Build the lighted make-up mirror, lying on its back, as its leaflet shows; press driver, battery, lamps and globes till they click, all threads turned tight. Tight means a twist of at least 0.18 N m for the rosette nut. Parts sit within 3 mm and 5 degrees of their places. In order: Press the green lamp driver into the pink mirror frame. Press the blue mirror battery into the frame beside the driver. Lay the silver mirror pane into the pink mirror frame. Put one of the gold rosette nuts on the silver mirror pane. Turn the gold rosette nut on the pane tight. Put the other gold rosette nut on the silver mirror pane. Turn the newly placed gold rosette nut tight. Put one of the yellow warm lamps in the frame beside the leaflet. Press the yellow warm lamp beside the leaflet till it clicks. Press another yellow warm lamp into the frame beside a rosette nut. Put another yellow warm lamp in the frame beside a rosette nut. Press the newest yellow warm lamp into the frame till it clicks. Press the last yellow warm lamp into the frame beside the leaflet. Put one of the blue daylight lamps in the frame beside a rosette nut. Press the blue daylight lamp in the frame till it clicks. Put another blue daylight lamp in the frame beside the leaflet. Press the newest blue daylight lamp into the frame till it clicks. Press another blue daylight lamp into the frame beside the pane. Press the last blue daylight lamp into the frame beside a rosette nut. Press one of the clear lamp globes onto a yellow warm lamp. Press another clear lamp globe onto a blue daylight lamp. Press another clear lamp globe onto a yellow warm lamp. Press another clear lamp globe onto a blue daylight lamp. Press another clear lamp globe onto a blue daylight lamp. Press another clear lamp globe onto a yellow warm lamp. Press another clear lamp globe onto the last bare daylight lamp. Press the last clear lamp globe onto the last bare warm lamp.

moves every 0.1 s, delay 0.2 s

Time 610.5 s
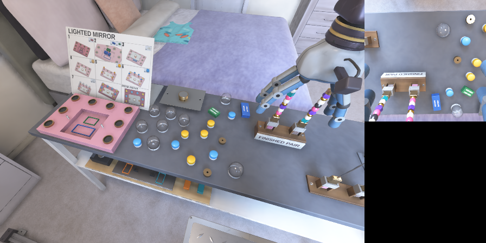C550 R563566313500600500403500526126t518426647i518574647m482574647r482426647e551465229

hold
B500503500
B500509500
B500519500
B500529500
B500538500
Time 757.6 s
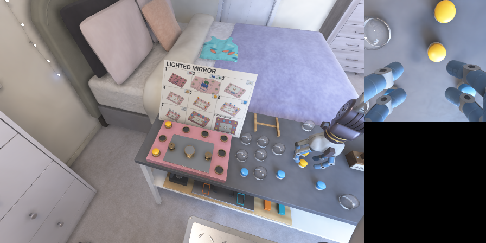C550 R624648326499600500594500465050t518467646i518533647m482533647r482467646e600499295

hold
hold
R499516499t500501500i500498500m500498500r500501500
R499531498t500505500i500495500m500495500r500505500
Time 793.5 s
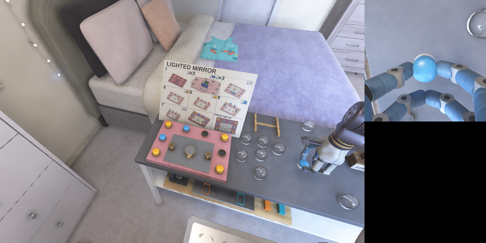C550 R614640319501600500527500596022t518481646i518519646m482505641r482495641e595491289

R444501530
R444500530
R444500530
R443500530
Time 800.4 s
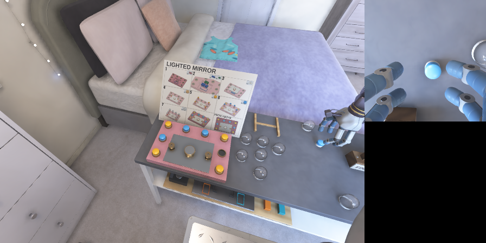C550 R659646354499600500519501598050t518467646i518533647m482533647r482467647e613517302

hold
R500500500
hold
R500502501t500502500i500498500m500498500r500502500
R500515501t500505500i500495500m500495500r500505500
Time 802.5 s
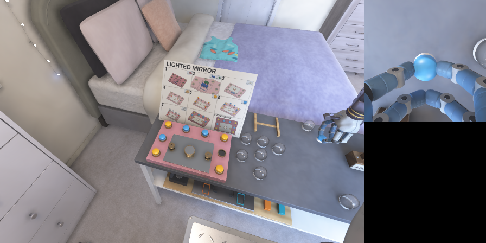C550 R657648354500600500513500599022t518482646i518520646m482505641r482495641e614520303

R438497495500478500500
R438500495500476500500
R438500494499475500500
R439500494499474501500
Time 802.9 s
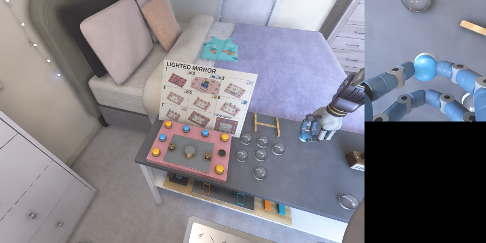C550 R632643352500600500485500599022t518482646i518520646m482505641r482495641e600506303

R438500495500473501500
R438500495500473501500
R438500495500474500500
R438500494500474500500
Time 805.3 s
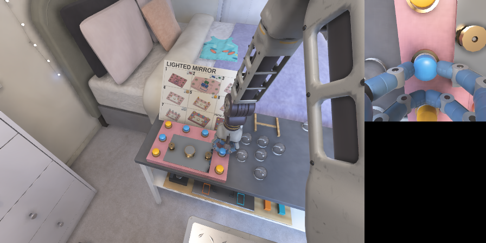C550 R544653342500600500404500528022t518482646i518520646m482505641r482495641e547501313

R500501500t500520491i500470486m500483490r500517490
Rt500507498i500489497m500494498r500506498
R500501500t500499500i500500501m500500501r500500501
Ri500501500m500501500r500499500
hold
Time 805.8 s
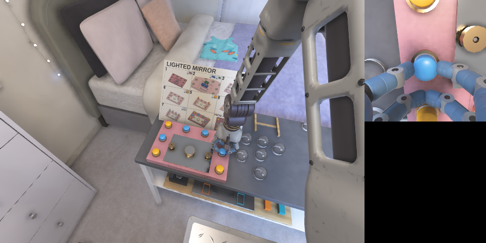C550 R544653342500600500404500528024t518481646i518520647m482506642r482494642e547501314

R500499500t500500499i500500499m500500499r500500499
R499492500t500498500i500502500m500502500r500498500
R496484501t500494500i500505500m500510502r500490502
R488487504t500493500i500506500m500514503r500486503
R481496506t500496500i500503500m500513503r500486503
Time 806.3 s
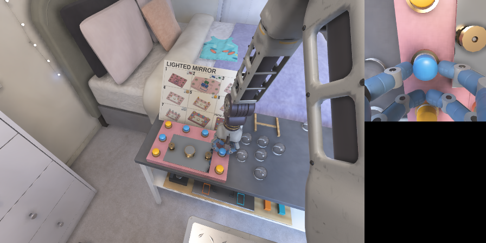C550 R544652342500600500404500528028t518479646i518523646m482508642r482492642e547500313

R485505504t500500501i500499500m500509502r500490502
R495509501i500498500m500506502
R501511500r500497501
R501514499
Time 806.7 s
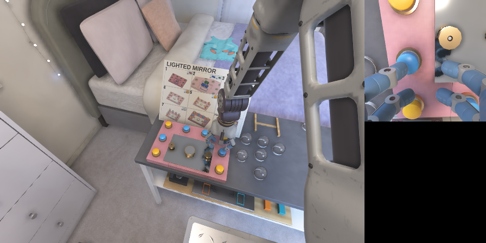C550 R539649344500600500404500528038t518473646i518527647m482521645r482479645e543499311

R500514499
hold
hold
R498502500t500493503i500505500m500505500r500495500
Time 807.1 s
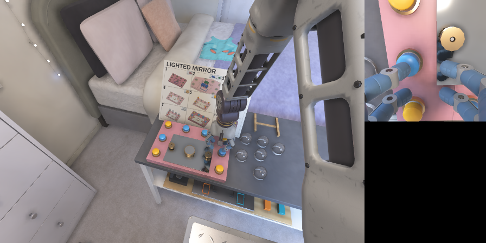C550 R539651344502600499404502528033t518476645i518525647m482525647r482475646e542500313

R498493501t500487503i500508500m500509500r500491500
R502485499t500483502i500511500m500511500r500489500
R510481497t500491500
R525483493t500498499
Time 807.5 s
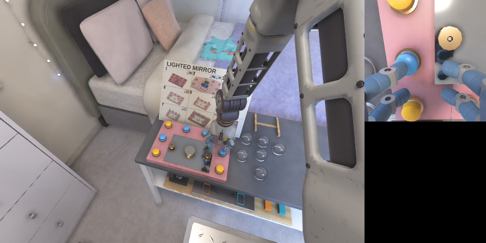C550 R538649344501600499404501528043t518470647i518529647m482529647r482471647e542499311

R540489489t500502499
R549498486
R549507486
R538514489
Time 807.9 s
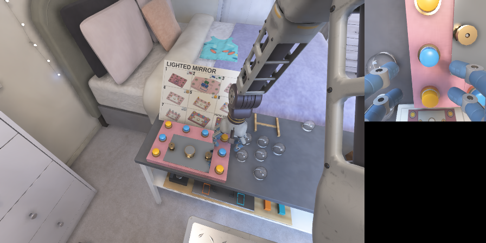C550 R546643342500600500404500528059t518462647i518536647m482536647r482464646e550493306

R523516493
R510511497
hold
hold
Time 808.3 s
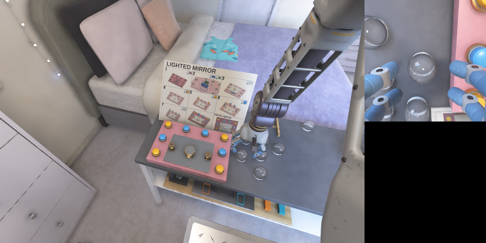C550 R564648337499600500404499528058t518463647i518537647m482536647r482464646e562495308

hold
R500513502t500504500i500497500m500496500r500503500
R500526503t500507500i500493500m500493500r500507500
R500527503t500510500i500490500m500490500r500510500
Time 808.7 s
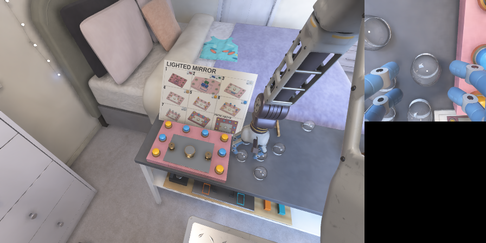C550 R565649336500600500404500528058t518463647i518537647m482536647r482464646e562496309

R500518501t500511500i500488500m500489500r500512500
R500510500t500504499i500494499m500494499r500506499
Rt500517495i500477493m500476492r500523493
Rt500503500i500500501m500498500r500500501
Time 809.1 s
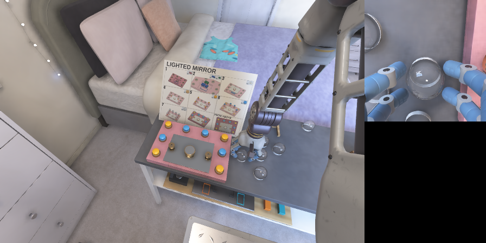C550 R565657337500600500404500528043t518471647i518529647m482529647r482471647e563504316

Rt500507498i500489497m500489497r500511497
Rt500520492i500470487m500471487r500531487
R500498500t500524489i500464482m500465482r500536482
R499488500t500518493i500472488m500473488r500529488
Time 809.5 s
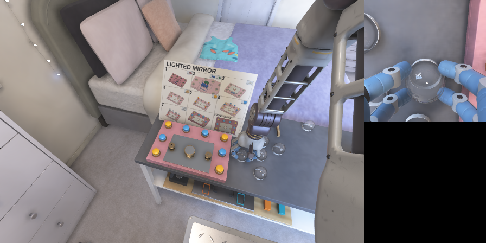C550 R565659337500600500404500528031t519477646i518524646m482523646r482476646e563505316

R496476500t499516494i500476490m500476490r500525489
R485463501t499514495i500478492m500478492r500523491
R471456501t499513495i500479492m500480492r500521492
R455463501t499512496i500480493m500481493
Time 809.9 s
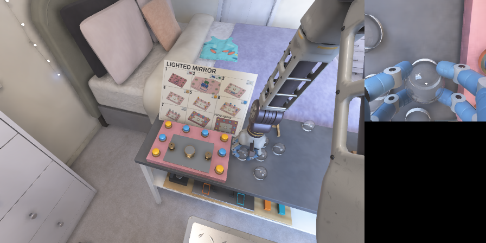C550 R565656337500600500404500528026t519479645i518521645m482520645r482478646e562500313

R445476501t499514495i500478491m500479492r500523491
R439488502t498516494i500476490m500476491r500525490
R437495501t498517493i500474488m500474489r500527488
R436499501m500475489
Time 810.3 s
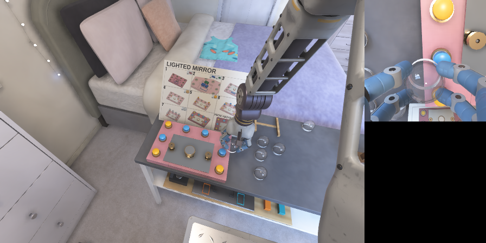C550 R547639337500600500404500528026t520479645i518521645m482520645r482478646e549489302

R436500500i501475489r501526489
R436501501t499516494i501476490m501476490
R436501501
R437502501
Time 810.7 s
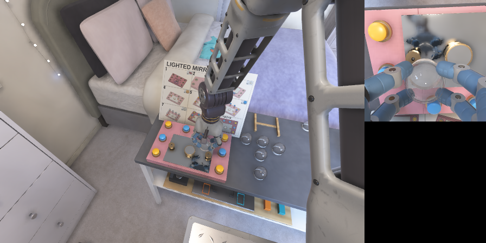C550 R520637337501600500404501528026t520479645i518521645m482520645r482478646e532490299

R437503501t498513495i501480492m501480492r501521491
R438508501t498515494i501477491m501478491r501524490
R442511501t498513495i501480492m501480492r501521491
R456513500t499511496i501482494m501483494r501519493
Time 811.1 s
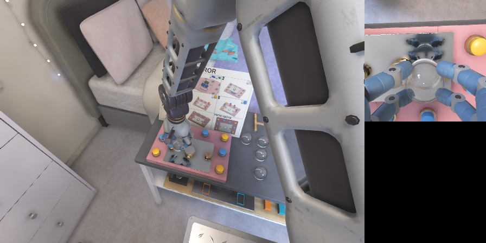C550 R496638337501600500404501528026t520479645i518521645m482520645r482478646e516494298

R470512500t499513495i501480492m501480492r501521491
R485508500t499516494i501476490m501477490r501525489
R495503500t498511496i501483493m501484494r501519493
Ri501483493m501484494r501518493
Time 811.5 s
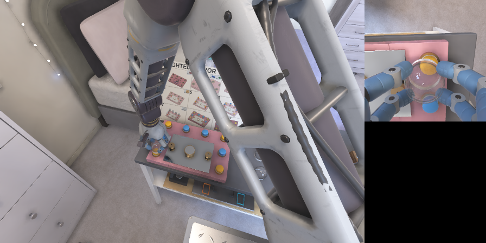C550 R472643337501600500404501528026t520479645i518521645m482520645r482478646e503501298

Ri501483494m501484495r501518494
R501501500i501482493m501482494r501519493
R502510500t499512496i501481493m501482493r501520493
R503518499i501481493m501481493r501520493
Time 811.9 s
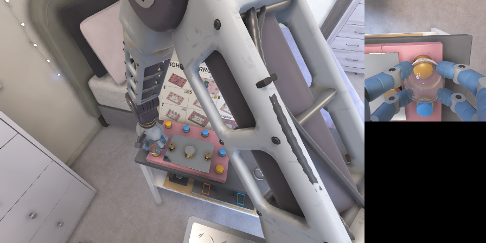C550 R471644337500600500404500528027t519479645i518521645m482520645r482478645e502502298

R502518500i502481493m502482493r501520493
R500513499i502482494m502482494r502520493
R500507500i502482494m502482494r502519493
Ri502481493m502481493r502521492
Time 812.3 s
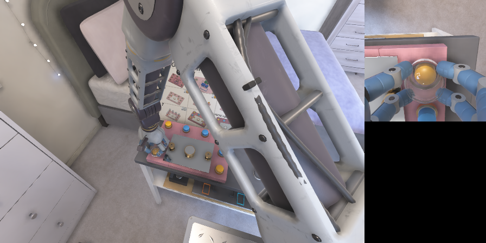C550 R472650337500600500404500528026t519479645i518521645m482520645r482478646e501506301

Rt498511496i502482493m502483494r502519493
R500500500i502482494m502483494r502519493
Ri502483494m502483494r502518493
R500504500i502483494m502483494r502518493
R500508500i502482494m502483494r502518493
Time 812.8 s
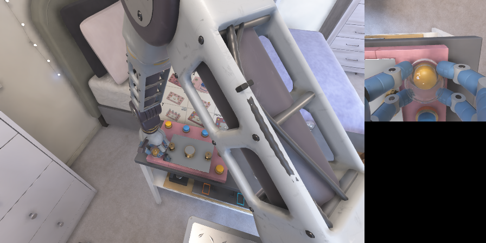C550 R472652337500600500404500528027t519479645i518521645m482520646r482478646e500507301

R501511499t499512496i502481493m502481493r502520493
R501514499t499515494i502476490m502477491r502524490
R501514499t499520492i500471487m500471487r500529487
Rt499522491i500468485m500468485r500533485
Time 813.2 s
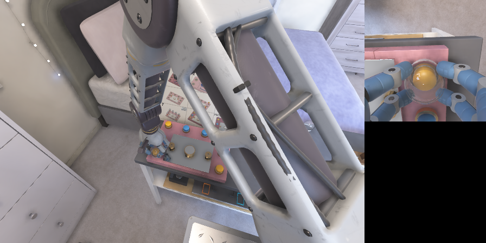C550 R472653337500600500404500528026t519479645i518521645m482520645r482478645e500508302

R502513499t499525489i500464482m500465482r500537482
Ri500463481m500464481r500538481
R502512499t499520492i500471487m500471487r500529487
R501506499t499507498i500489497m500490497r500511497
R501501500t500499500i500500501m500500501r500500501
R501499500
